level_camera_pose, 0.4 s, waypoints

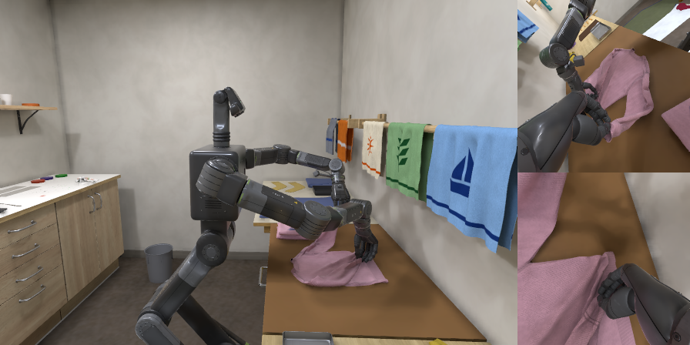R 399 566 1176, -25 94 -23, 71 34 62, 0, tips 16 45 121, 20 59 124, 4 59 124, -13 57 121, -27 59 110. L 356 443 1386, 1 100 5, 6 -5 100, 0, tips 14 -44 122, 21 -55 125, 4 -54 124, -12 -51 121, -27 -52 109. Base. Camera 1390, 0 18 98, 100 1 0
R600642544475594477571534562000t500500500i500500500m500500500r500500500l500500500 L589611597501600505506495600000t500500500i500500500m500500500r500500500l500500500 B500500500

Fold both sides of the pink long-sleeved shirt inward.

R600641545475594477571534562014t499485504i501505502m500506502r500507500l500507500 Lt502493498i500506498m500501499
